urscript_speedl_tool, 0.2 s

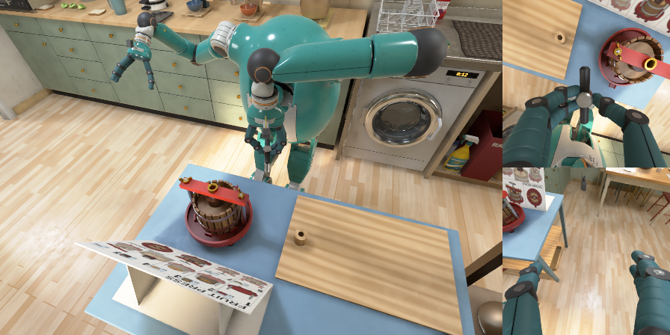R -480 517 948, -26 65 -71, -96 -16 21, 126, tips 0 -75 146, 12 74 147, -12 74 147. L 18 502 528, 2 100 0, -100 1 7, 13, tips 0 15 144, 12 -16 146, -12 -14 146. Base. Camera 1581, -3 73 68, 100 5 0

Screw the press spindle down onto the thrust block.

speedl(in_tool([0.000, 0.000, 0.000, 0.00, 0.00, 0.00]), a=5) # right
rq_move(0) # right
set_thumb([0.000, 0.000, 0.000]) # right
set_index([0.000, 0.000, 0.000]) # right
set_middle([0.000, 0.000, 0.000]) # right
speedl(in_tool([0.016, 0.212, -0.034, 0.00, 0.00, -0.38]), a=5) # left
rq_move(255) # left
set_thumb([0.000, 0.000, 0.000]) # left
set_index([0.000, 0.000, 0.000]) # left
set_middle([0.000, 0.000, 0.000]) # left
set_base([0.000, 0.000, 0.00])
